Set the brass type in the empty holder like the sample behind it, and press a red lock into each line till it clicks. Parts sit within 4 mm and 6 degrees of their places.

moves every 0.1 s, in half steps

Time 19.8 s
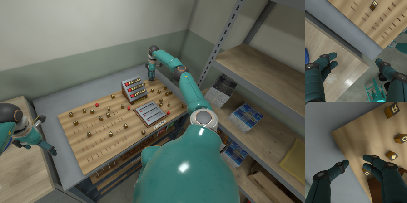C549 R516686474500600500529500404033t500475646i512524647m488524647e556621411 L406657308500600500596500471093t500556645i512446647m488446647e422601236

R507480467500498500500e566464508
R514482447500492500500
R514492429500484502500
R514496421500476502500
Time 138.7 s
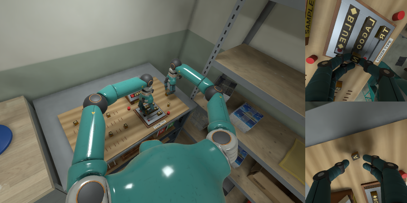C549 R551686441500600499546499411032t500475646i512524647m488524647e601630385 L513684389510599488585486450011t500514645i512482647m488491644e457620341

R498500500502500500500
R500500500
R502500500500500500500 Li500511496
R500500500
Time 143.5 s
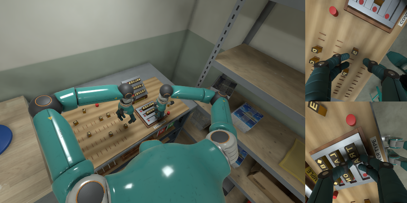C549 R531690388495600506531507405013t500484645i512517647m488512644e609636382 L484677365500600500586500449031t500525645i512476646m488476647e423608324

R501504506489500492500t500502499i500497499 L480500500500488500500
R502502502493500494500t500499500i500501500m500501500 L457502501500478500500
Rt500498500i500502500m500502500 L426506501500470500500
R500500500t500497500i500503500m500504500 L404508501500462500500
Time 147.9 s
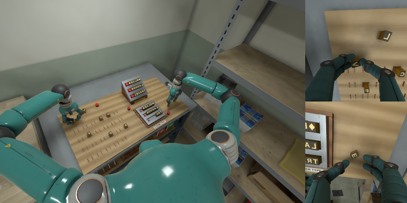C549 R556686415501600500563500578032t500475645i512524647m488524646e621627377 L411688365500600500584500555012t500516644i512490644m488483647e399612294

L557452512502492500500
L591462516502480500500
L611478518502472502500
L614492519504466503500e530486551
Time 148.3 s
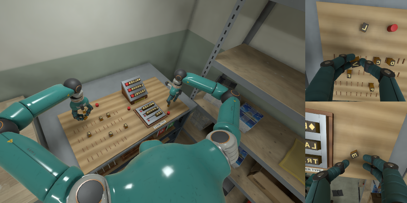C549 R556686415501600500563500578032t500475645i512524647m488524646e621627377 L428680369499600501576500565012t500516644i512490644m488483647e402609300

L616498520504464501500
L614500519504462501500
L614500519504462501500
L614500519504462499500
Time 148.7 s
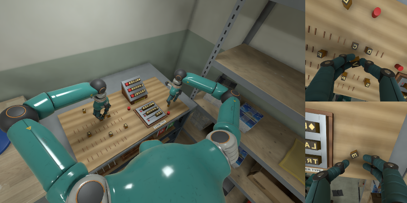C549 R556686415501600500563500578032t500475645i512524647m488524646e621627377 L453680373496600504555499584012t500516644i512490644m488483647e411607313

L614500519504462499500
L614500519506462499500e569492563
L614498519506462499500
L615498517506464499500
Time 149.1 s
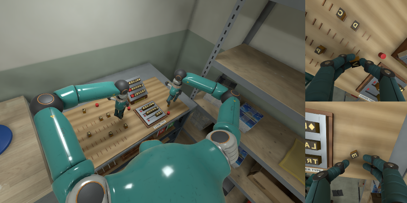C549 R556686415501600500563500578032t500475645i512524647m488524646e621627378 L479680377495600507529495596012t500516644i512490644m488483647e426606327

L615500517506464499500
L615500517506462499500
L614500519506462499500
L614500519507464497500
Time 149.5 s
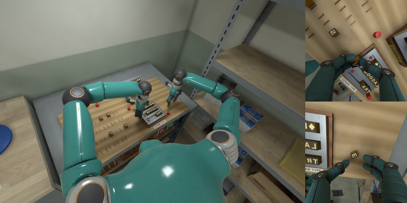C549 R556686415501600500563500578032t500475645i512524647m488524646e621627378 L504680382492599509501491600012t500516644i512490644m488483647e447607338

L609502518507464497500
L597504516506464499500
L571508510506470499500
L542514506505480497500
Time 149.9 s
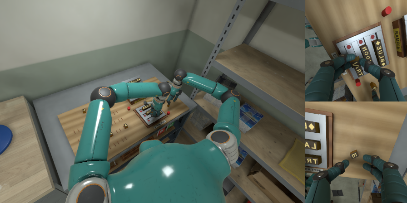C549 R556686415501600500563500578032t500475645i512524647m488524646e621627378 L525681385490599512475486596012t500516644i512490644m488483647e467609342

L516526503502490498500
L504534501
L500524500t500495499m500511496
L500508500
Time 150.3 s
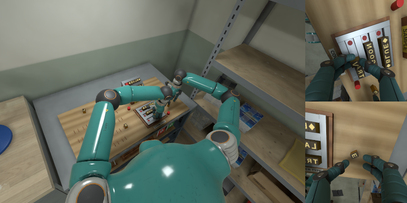C549 R556686415501600500563500578032t500475645i512524647m488524646e621627378 L527687385490599512471486595012t500516645i512490644m488483647e470613343

hold
hold
R495508497 L498504500t500493498i500501500
R491514496500498500500t500504500i500496500m500496500 L498508500
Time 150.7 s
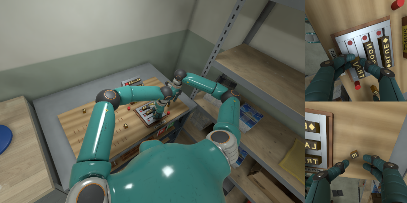C549 R556686415500600500563500578032t500475645i512524647m488524646e621628378 L527687385490599512471485595012t500516645i512490644m488484647e470613343

R493522496t500511500i500489500m500489500 L500510498
R498524500t500503499i500498499m500498499 L503508496
R502526500t500502500i500498500m500498500 L502508500495502495500
R500524500t500501500i500499500m500499500 L503508505489502492500
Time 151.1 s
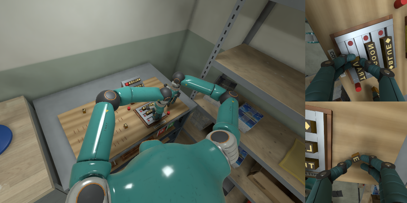C549 R555691414500600500562500578021t500481645i512519646m488518646e620630378 L527689385492599511471487595012t500516646i512491644m488484647e470614343

R500514500t500505500i500496500m500496500 L502508509486500489500
R500504500t500502500i500498500m500498500 L502506509486500489500t500495498m500508497
Rt500499500i500498500m500496500 L501504504489500492500t500498499m500503499
Rt500502499i500498499m500499500 L500502502493500494500t500501500i500499500m500499500
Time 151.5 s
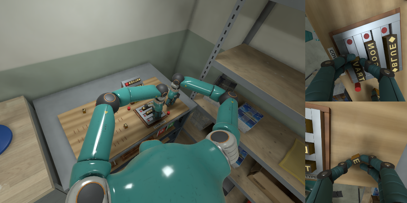C549 R555693414500600500562500578018t500482645i512518647m488516646e620631378 L528690387499600501471498596013t500517646i512491644m488484647e469618343

Rt500506498i500495499m500497499 Lt500502500i500497500m500497500
Rt500509497i500494498m500496498 L500500500t500503500i500496500m500496500
Ri500494498 L500490500t500505500i500495500m500496500
R502498500i500492498m500497499 L498478500i500494501
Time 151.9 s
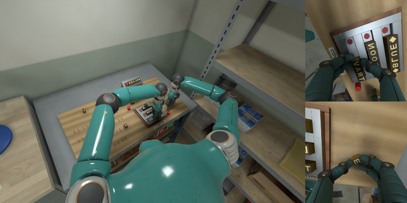C549 R555693414500600500562500578013t500485645i512518647m488512645e620631378 L528690387500600500471500596019t500520646i512487644m488480647e469618343

R502488500i500491497 L498466500t500506500i500491502m500496500
R498476500 L494462501t500504500i500491502
R491460494m500499500 L467472501
R486452487500502502500 L437488499500504500500
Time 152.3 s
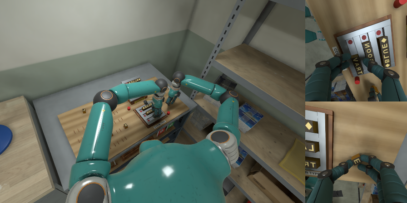C549 R554688414500600500562500578012t500485644i512518647m488510644e620629378 L525683387500600500471500596031t500525646i512478646m488477647e466614342

R474456476502522502500 L406496499500522500500i500498500
R466468467502548502500 L386498499500544500500
R461480459503570505500 L380500500500566500500
R460488457503586507500e491496506 L380500500500580500500
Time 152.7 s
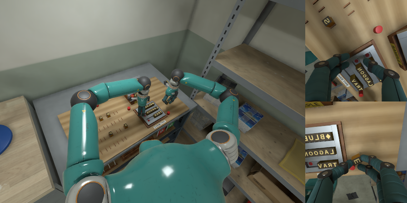C549 R548681407499600502584500554012t500485644i512518647m488510644e619627379 L501682387500600500502500600032t500525646i512477646m488476647e446613338

R458494457502592509500 L380500500500586502500
R458498457502592509500 L380500500500588502500
R458498457500594510500 L380500500500588500500e431496457
R458500457500594510500 L380502498500588500500
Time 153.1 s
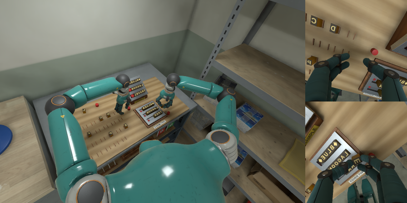C549 R539680397495600506599506487012t500485644i512518647m488510644e615628380 L475682386501600500563500578032t500525646i512477646m488476647e428614329

R458502457500592512500 L380500498500590502500
R458504457500592512500 L380502500500590502500
R460502457497594514500 L380500500502588500500
R459504459497590514500 L382500500502588500500
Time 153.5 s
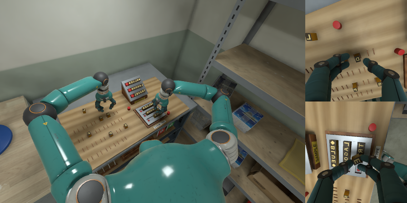C549 R529680388492599510566513426012t500485644i512518647m488510644e609632383 L448682386501600500598499522032t500525646i512477646m488476647e416615319

R466508467498574512500 L380500500500588502500
R477514475498552510500 L382502498500590502500
R489526485497528504500 L392506498500590502500
R497534495 L410510500500586502500
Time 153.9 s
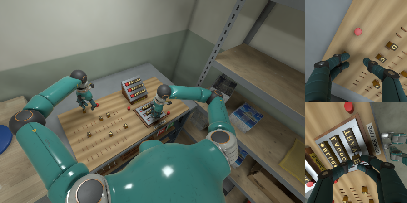C549 R524684382490599512530515406012t500485644i512518647m488510644e604637383 L422683386500600500590500456032t500525646i512477646m488476647e410617313

R502522500500502500500 L441516500500570500500
R502508500 L471516500500550500500
R500500500 L490510500502528502500
hold
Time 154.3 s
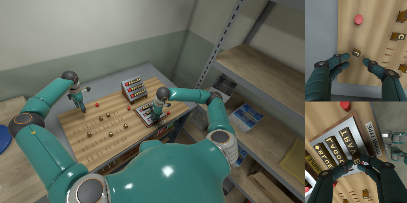C549 R524687382490599512529515406012t500485644i512518647m488510644e604638383 L414686386500600500566500425032t500525646i512477646m488476647e409619312

hold
Rt500505499i500490497
L500502500t500495500i500503500m500505500
R502504502500498500500 L502516500t500489500i500510500m500511500
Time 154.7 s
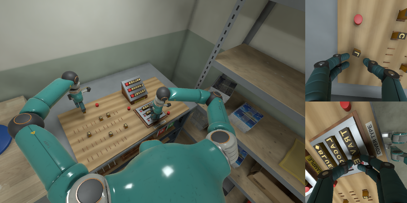C549 R524687382490599512529515406012t500485645i512517647m488510644e604638383 L414686386500600500566500425031t500525646i512477646m488477647e409619312

R502508502 L505532503t500496499i500502500m500503499
R502510498t500507498i500490497m500499500 L505534503t500497500i500502500m500503500
R503508496 L502526500t500496500i500505500m500504500
R504508501495500497500 L498514500i500504500
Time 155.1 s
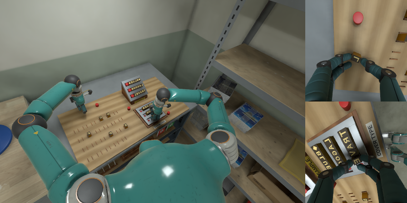C549 R524689382490599512530515406012t500485645i512518647m488509644e605639383 L415692386500600500566500425019t500518646i512482646m488483647e410622313

R503508507489500492500 Li500505500
R500508508486500489500 L500502500t500498499i500501499m500501499
R500506508486500489500t500505498i500492497 Lt500494497i500504498m500502498
R501504506489500492500t500502499i500497499 Lt500492496i500506497m500504498
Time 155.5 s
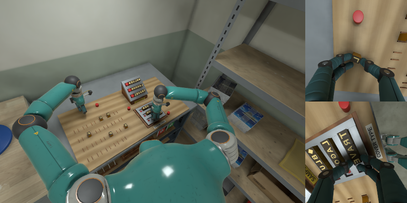C549 R525690383497600503531503405011t500485645i512518647m488509644e601639384 L415693386500600500566500425015t500516646i512483647m488487646e410623313

R499502504493500494500t500499500i500501500m500501500
Rt500498500i500502500m500503500 Lt500493497i500508498m500504499
R500500500t500496500i500503500m500504500 L500498500
R500490498t500495500i500504500m500505500 L500488500t500494498
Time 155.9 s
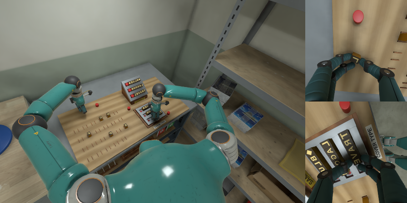C549 R525690384500600500531500405016t500483645i512520647m488511644e600639384 L415693386500600500566500425011t500515644i512482647m488491645e410623313

R500478498m500506501 L502476500i500509497
R498466500t500494500i500504500m500510502 L510460500
R504460501i500502500m500509502 L523450499
R531466508m500507501 L558454497498498498500
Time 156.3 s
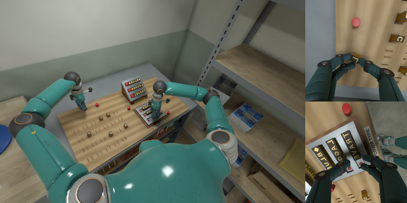C549 R525684384500600500531500405028t500477646i512524647m488520646e600636385 L417685386500600500566501425011t500514645i512482647m488492644e409619312

R562480517i500500499 L593462496496496497500
R583486525m500502500 L613478497496492497500e520480522
R594488527 L617490495496490497500
R600488529 L616500493495490497500
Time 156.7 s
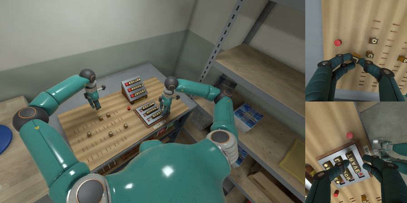C549 R542680389500600500531500405031t500475645i512524646m488523646e616631380 L440680385501600498570498429011t500514645i512482647m488492644e413615317

R598488528 L616500493495490495500
R598488528 L616498493495490495500
R595490525e570454449 L616500493495490497500
R576492520 L615500495495490497500i500510497
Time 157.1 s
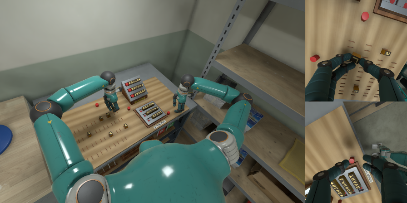C549 R563678395500600500531500405031t500475645i512524646m488523646e634622369 L465680383504600494575493434011t500514645i512482647m488492644e422615325

R548494514 L615500495496490497500
R521498508500500498500 L613502495497490495500
R505498503 L614500493495490495500
L616498493495490497500
